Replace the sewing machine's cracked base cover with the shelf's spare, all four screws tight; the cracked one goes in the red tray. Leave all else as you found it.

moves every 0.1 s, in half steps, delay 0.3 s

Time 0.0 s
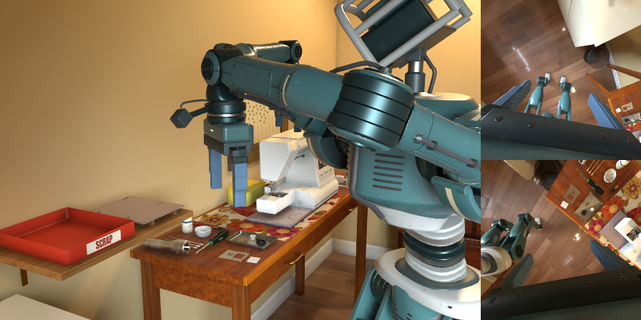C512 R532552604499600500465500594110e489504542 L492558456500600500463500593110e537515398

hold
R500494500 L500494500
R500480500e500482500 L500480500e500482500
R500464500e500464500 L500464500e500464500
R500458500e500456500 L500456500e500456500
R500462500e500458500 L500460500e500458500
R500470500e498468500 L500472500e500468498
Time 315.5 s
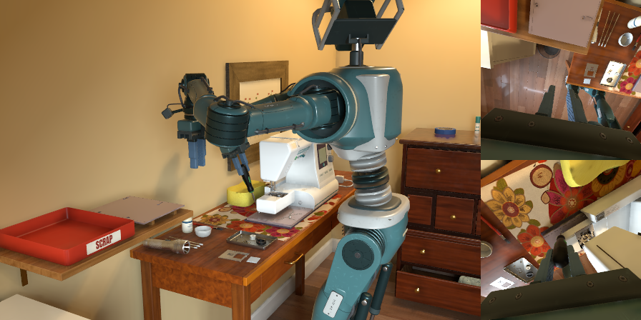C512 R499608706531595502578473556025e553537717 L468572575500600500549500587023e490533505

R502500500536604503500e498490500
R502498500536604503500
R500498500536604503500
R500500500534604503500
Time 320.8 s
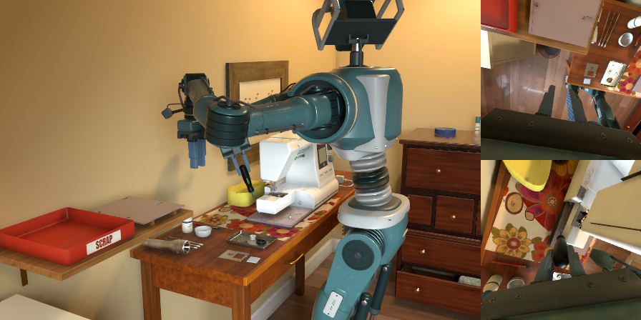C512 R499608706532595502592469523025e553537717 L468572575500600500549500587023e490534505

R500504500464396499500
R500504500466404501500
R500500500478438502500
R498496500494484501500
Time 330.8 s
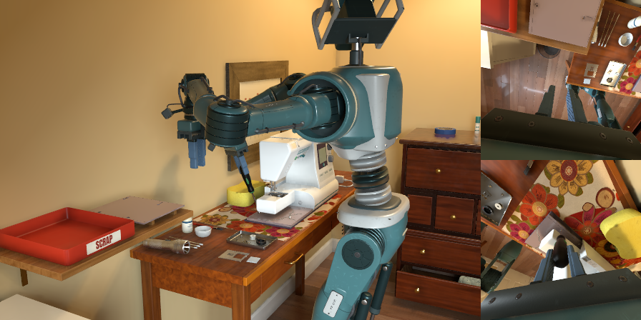C512 R500608705532595502457513589025e550528715 L468572575500600500549500587023e491533505

R500504500484456499500
R498504500470412499500
R500504500464396499500
R500504500464394499500
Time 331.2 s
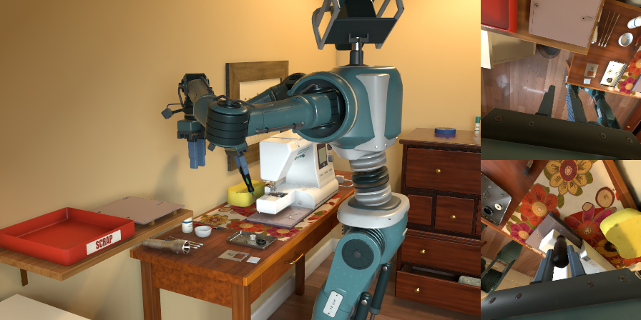C512 R500608705532595502457513589025e550528715 L468572575500600500549500587023e491533505

R500504500464394499500
R500504500464394499500
R502504502464394499500
R502504502464396499500
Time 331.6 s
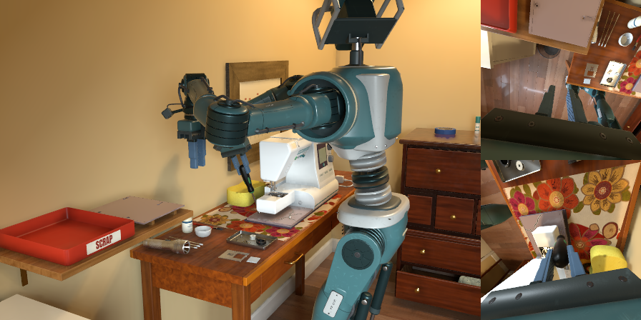C512 R499608705532595502408531525025e551531715 L468572575500600500549500587023e491533505

R502504502464396499500
R500504502464394499500
R500504502464394499500
R500504502464394499500
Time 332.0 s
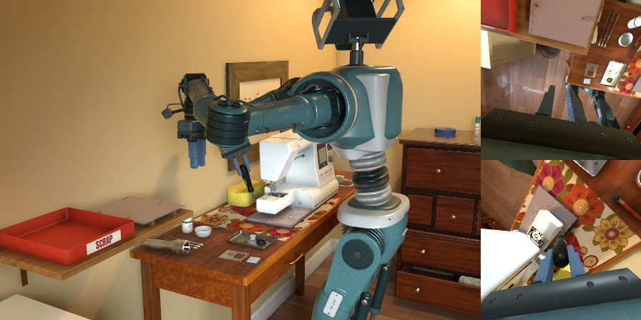C512 R500608705532595502416530455025e552532716 L468572575500600500549500587023e491533505

R500504502464394501500
R500504502464396501500e502500504
R500504502464396499500
R498504502464394499500
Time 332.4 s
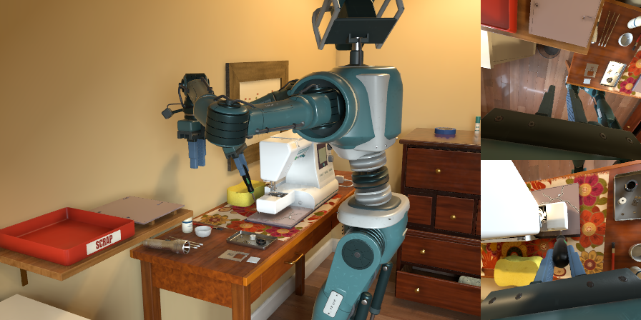C512 R500608706532595502485507401025e552534717 L468572575500600500549500587023e491533505

R498504502464394499500
R500504502464396499500
R500504502464396501500
R498504502464396499500
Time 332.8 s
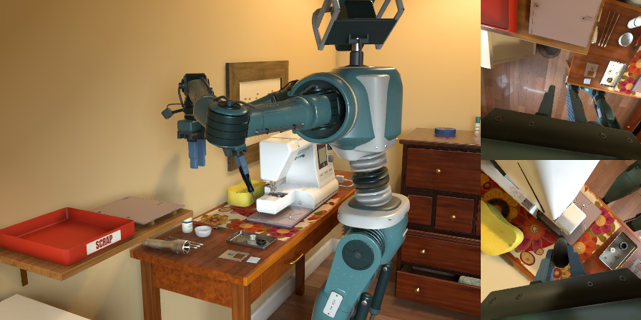C512 R499608706532595502559481421025e552535717 L468572575500600500549500587023e490533505

R498504500464394499500
R498504500464394499500
R498504500464396501500
R498504500464396501500
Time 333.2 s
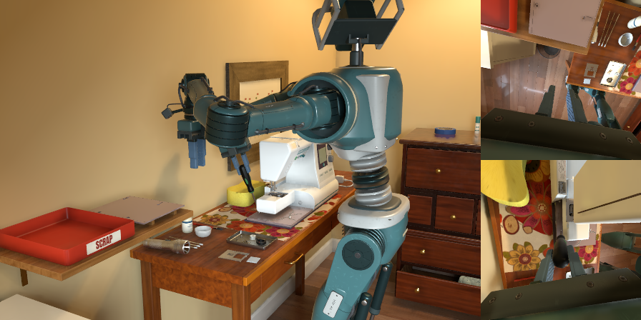C512 R499608706532595501594468492025e553537717 L468572575500600500549500587023e490533505

R498504500464396499500
R498504500464396499500
R500504500464394501500e504498504
R500504500466402501500
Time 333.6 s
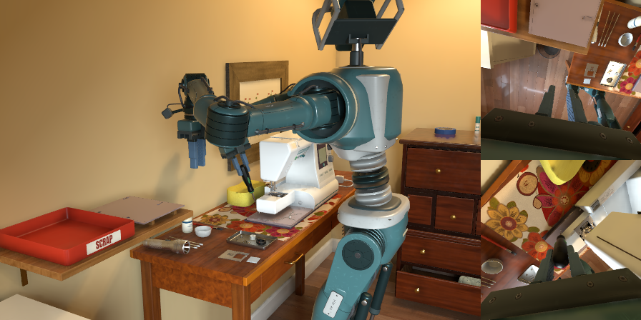C512 R499608706532595502575473560025e553538717 L468572575500600500549500587023e490533505

R498500500480440502500
R498496500496484500500
R498496500514538503500
R500496500528582503500
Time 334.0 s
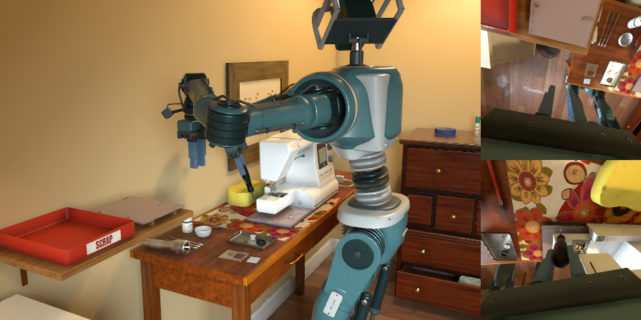C512 R499608706532595501511495599025e553538717 L468572575500600500549500587023e491533505

R500498502534602503500
R500500502534604503500
R500500500534604501500
R502498500534604501500
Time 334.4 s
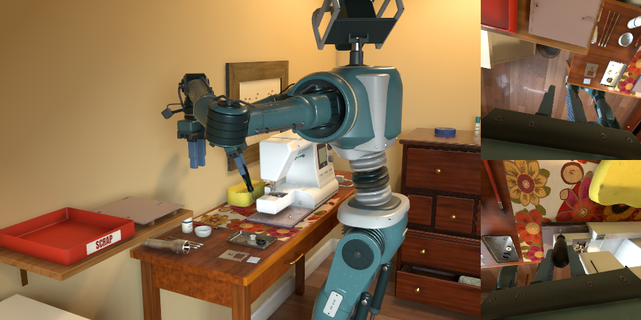C512 R499608706532595502532488594025e553537717 L468572575500600500549500587023e491533505

R502498500536604503500e498486500
R502500500536604503500
R500500500534604501500
R502500500534604501500
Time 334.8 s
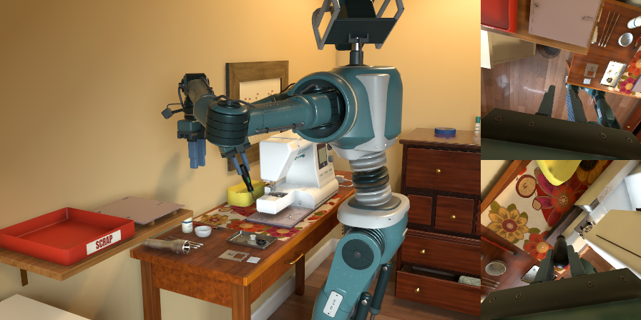C512 R499608706531595501591469528025e553536717 L468572575500600500549500587023e491533505

R502498500536604503500
R502498500536604503500
R500500500534604501500
R500500498534604501500
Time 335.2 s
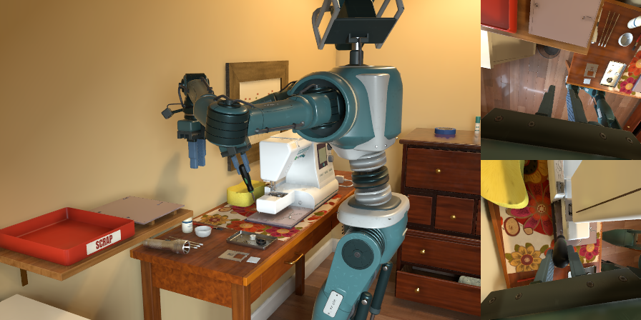C512 R499608706532595502582474449025e553535717 L468572575500600500549500587023e491533505

R500500498536604503500
R500498498536604503500e496486498
R500498500536604503500
R500500500536604503500
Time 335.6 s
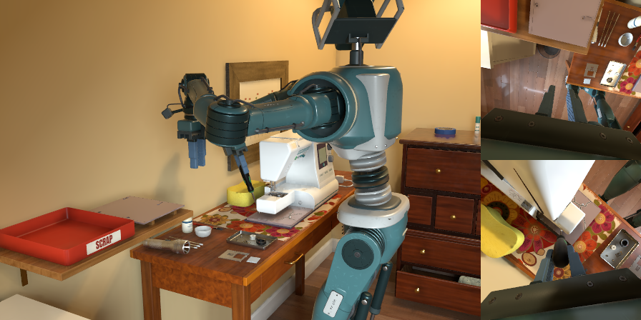C512 R500608706532595501520495402025e553534717 L468572575500600500549500587023e491533505

R500500498534604501500
R500500498534604501500
R500500500536604501500
R498500500536604503500
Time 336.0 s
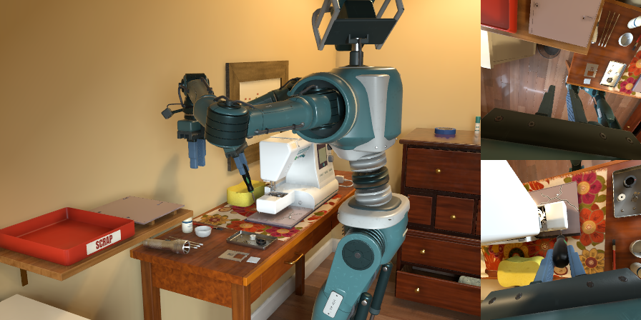C512 R500608706531595502445520419025e552532717 L468572575500600500549500587023e490533505

R498500500534604503500
R500500498534604501500
R500500498534604501500e495486494
R500500500536604501500
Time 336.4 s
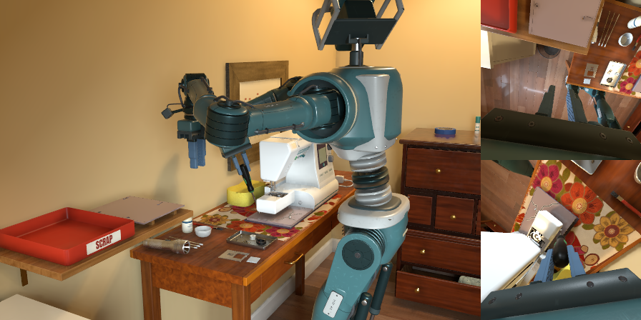C512 R499608706531595502407531478025e552531716 L468572575500600500549500587023e490533505

R498498500536604503500
R500500500532596503500
R502502502520560500500
R502506502508522499500
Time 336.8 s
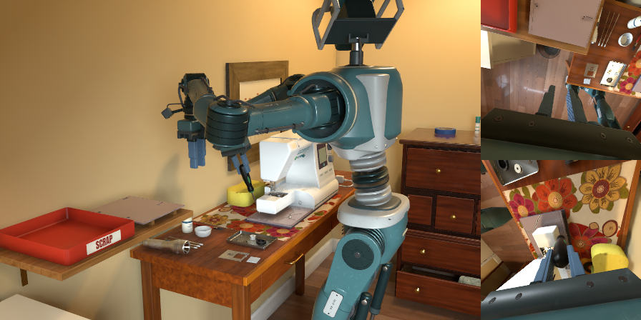C512 R499608705532595502428523565025e551528715 L468572575500600500549500587023e491533505

R502506500
R502504500500500500500
hold
hold
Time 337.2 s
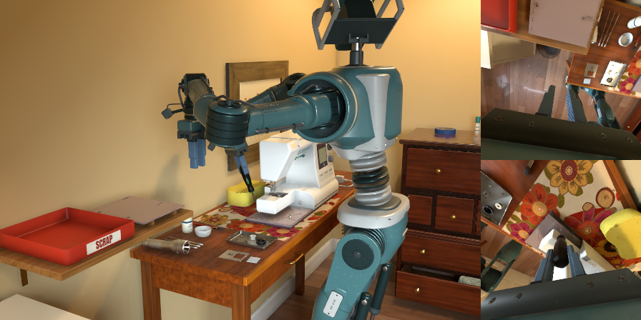C512 R499608705532595502457513589025e550528715 L468572575500600500549500587023e491533505

R500504500484456499500
R498504500470412499500
R500504500464396499500
R500504500464396499500
R502504500464394499500
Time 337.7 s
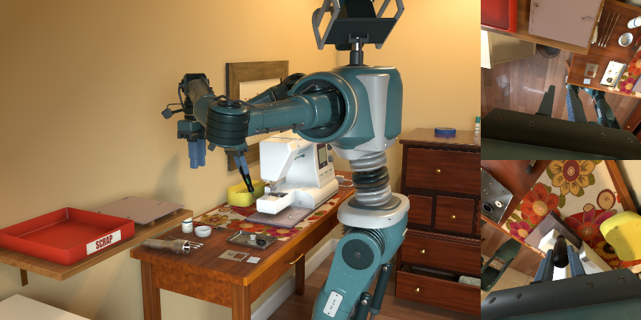C512 R499608705532595502446516583025e550528715 L468572575500600500549500587023e491533505

R502504500464394499500
R502504500464394499500
R500504500464394499500
R500504502464394499500
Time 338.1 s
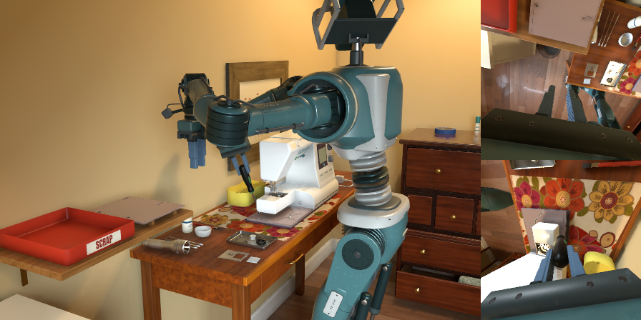C512 R499608705532595502405532505025e551531716 L468572575500600500549500587023e491533505

R500504502464396499500
R500504502464396499500
R500504502464394499500e506500503
R500504502464394499500
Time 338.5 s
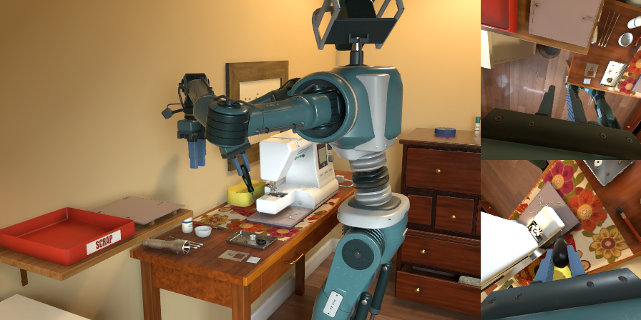C512 R500608705532595502427526437025e552533716 L468572575500600500549500587023e491533505

R500504502464394499500
R500504502464394501500
R500504502464396501500
R498504502464396499500
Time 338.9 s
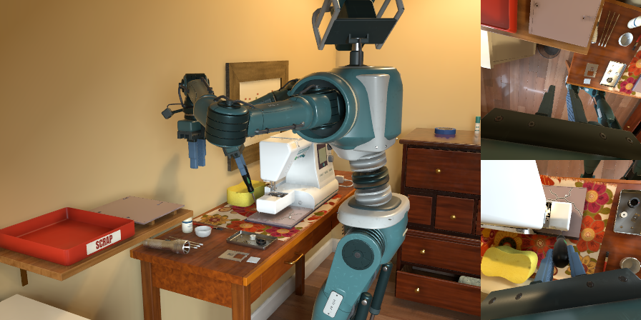C512 R500608706533595502494504400025e552533716 L468572575500600500549500587023e491533505

R498504502464394499500
R500504500464394499500
R500504500464396499500
R498504500464396499500
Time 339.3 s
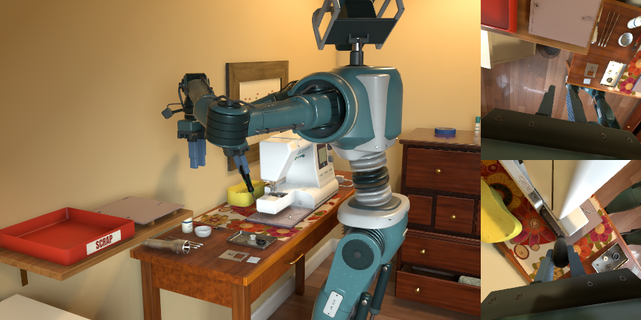C512 R499608706532595502572476435025e553535717 L468572575500600500549500587023e490533505

R498504502464396499500
R498504500464396499500
R498504500464396499500
R498504500464396499500e500498500
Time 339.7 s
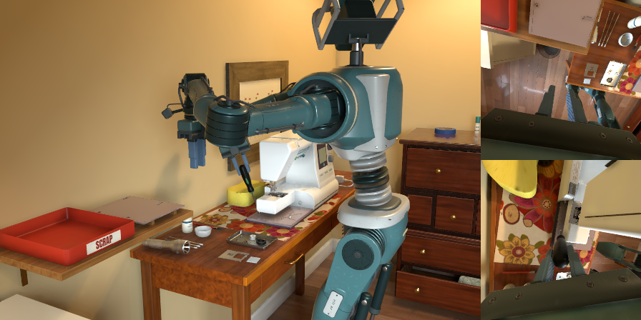C512 R499608706532595502595468502025e553537717 L468572575500600500549500587023e490533505

R500504500464396501500
R500504500464396501500
R500504500466402501500
R498500500480438500500
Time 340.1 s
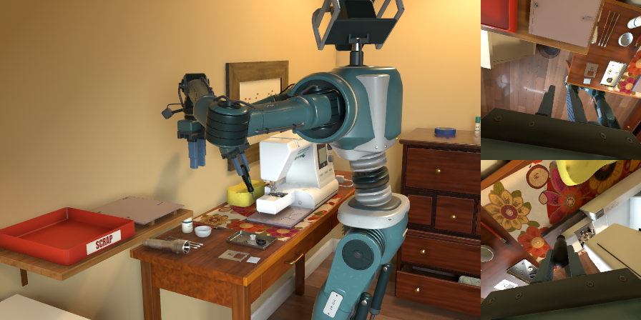C512 R499608706533595501554480582025e553537717 L468572575500600500549500587023e490534505

R498496500496484500500
R498496500514540503500
R500496500528582503500
R500498500534600503500
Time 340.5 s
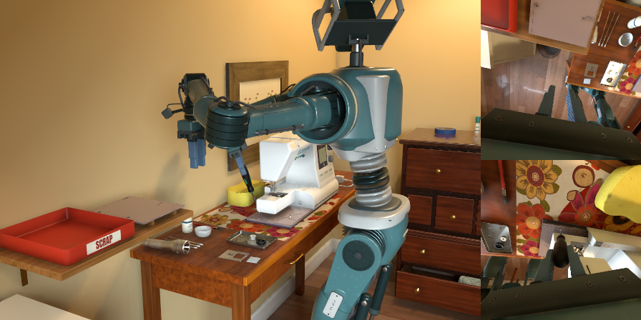C512 R499608706532595501502498600025e553538717 L468572575500600500549500587023e490534505

R500500500536604503500
R500500502536604503500
R502498502534604503500e498488500
R502498500534604501500
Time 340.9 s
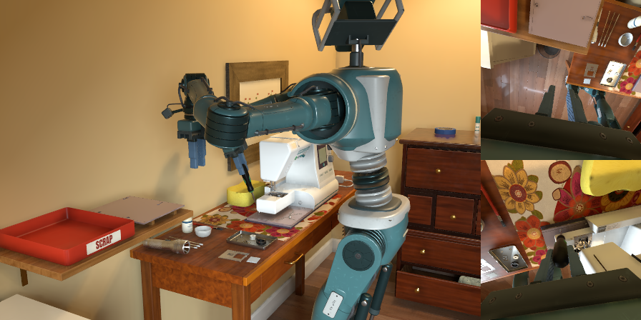C512 R499608706531595502558479579025e553537717 L468572575500600500549500587023e490534505

R500500500534604501500
R500502500536604503500
R502498500536604503500
R502498500536604503500
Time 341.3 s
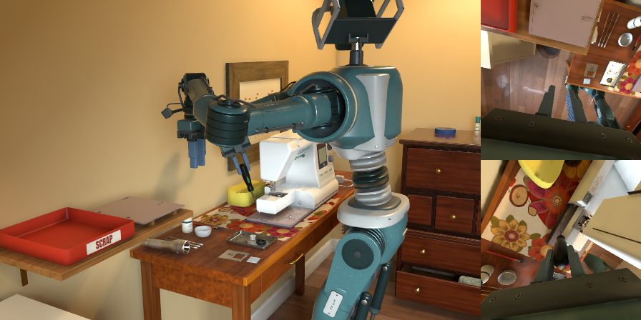C512 R499608706532595502594468508025e553535717 L468572575500600500549500587023e491533505

R502500500534604503500
R500500498534604503500
R500500498536604503500
R500500498536604501500e496488496
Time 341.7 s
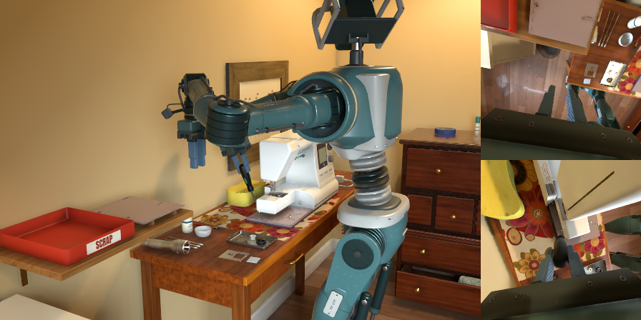C512 R500608706531595502570478432025e553535717 L468572575500600500549500587023e491533505

R500500500534604501500
R500500500534604503500
R500500498536604503500
R500500498536604503500
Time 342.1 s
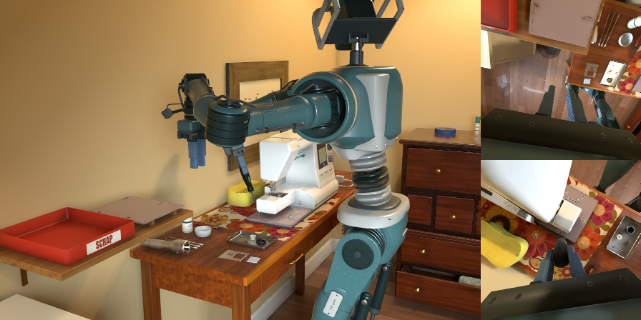C512 R500608706532595502500502400025e552533717 L468572575500600500549500587023e490534505

R500500498536604501500
R500500500534604501500
R500500500534604503500
R500498500536604503500e496488496
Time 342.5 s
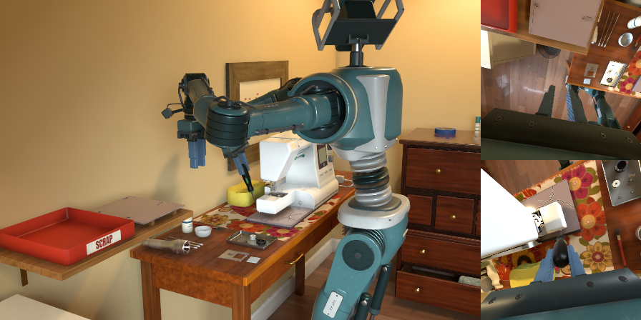C512 R500608705531595502430524433025e552532716 L468572575500600500549500587023e490534505

R500500500536604501500
R498500500534604503500
R498500500534604503500
R498498500536604501500
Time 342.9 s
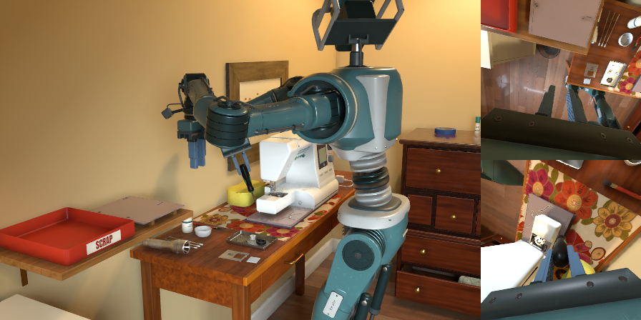C512 R500608705531595502405531499025e552530716 L468572575500600500549500587023e490534505

R500500500534598501500e491488493
R502504500520562502500
R502506502
R502506500
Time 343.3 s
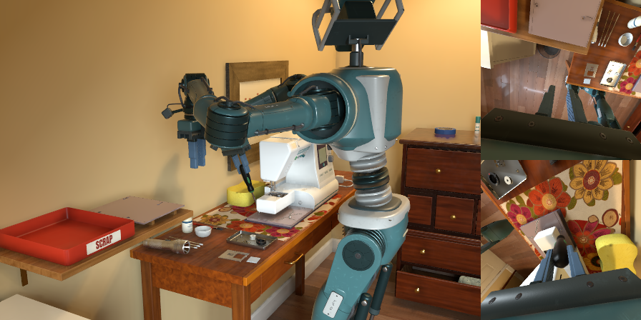C512 R499608705532595502441518579025e550528715 L468572575500600500549500587023e490534505

R500504500500500500500
hold
hold
R500504500486456499500
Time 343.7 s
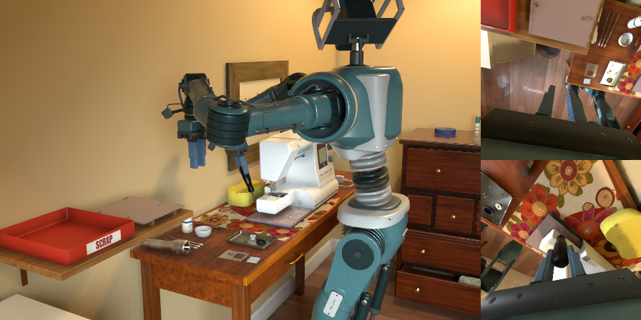C512 R500608705532595502457513589025e550528715 L468572575500600500549500587023e491533505

R500504500470412499500
R500504500464396499500
R500504500464394499500
R502504500464394499500
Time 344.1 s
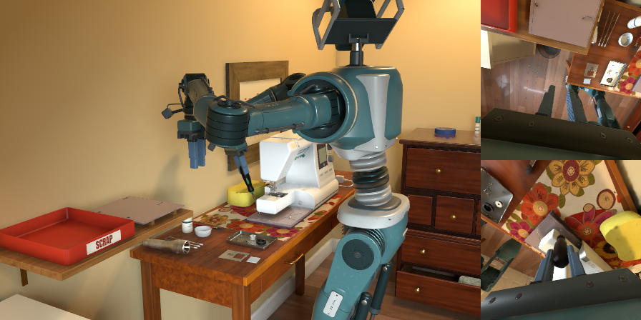C512 R499608705532595502439519577025e550529715 L468572575500600500549500587023e491533505

R502504500464394499500
R502504500464394499500
R500504502464394499500
R500504502464394499500
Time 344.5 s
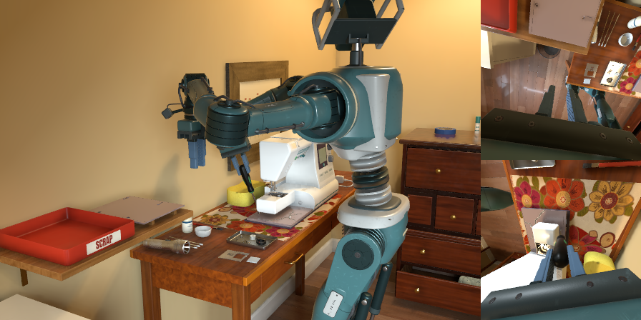C512 R500608705532595502405532505025e551531716 L468572575500600500549500587023e491533505

R500504502464394499500
R500504502464394499500
R500504502464396499500e504504504
R500504502464396499500
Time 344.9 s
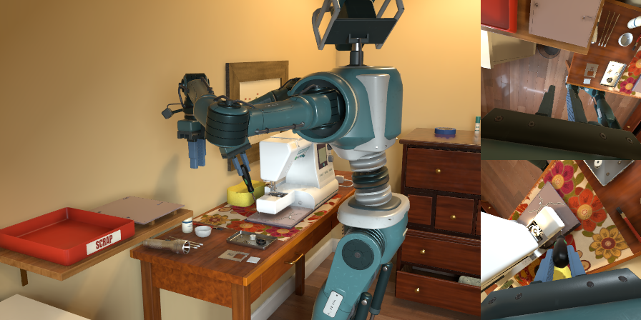C512 R500608705532595502433524430025e552533716 L468572575500600500549500587023e491533505

R500504502464394499500
R500504502464394499500
R500504502464396499500
R500504502464396499500
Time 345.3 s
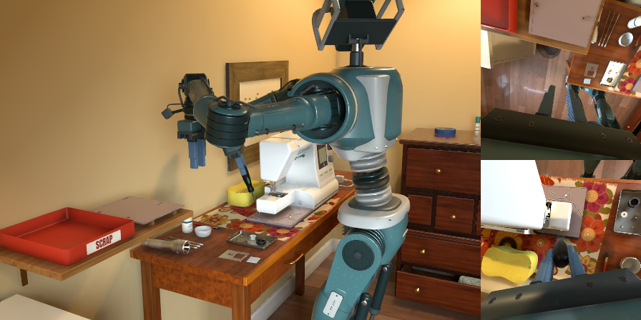C512 R500608706532595502504501400025e552534717 L468572575500600500549500587023e490534505

R498504502462396499500
R498504502462396499500
R498504500464396499500e500500500
R500504500464394499500
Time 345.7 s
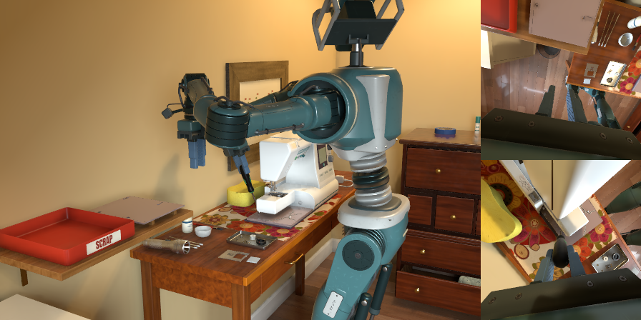C512 R500608706532595502573477435025e553536717 L468572575500600500549500587023e490534505

R498504500464394499500
R498504500464396499500
R498504500464396499500
R500504500464396501500
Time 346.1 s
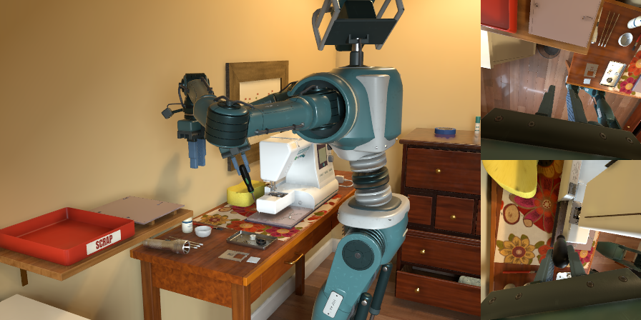C512 R499608706532595502595468503025e553536717 L468572575500600500549500587023e490534505

R500504500464396501500
R500504500464396499500
R498504498468402499500
R498500498480440500500
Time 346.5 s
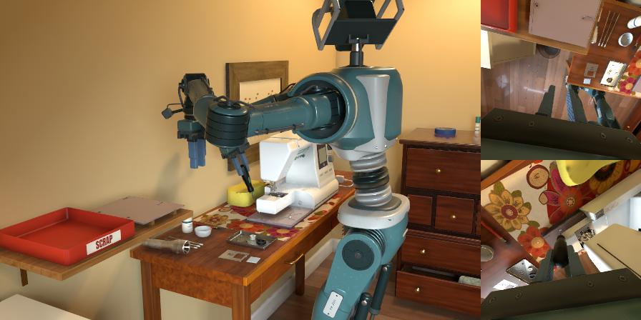C512 R499608706532595502554480582025e553538717 L468572575500600500549500587023e490534505

R498496500494486503500
R500496502512540503500
R500496500528582503500
R500498500534600503500e498488500
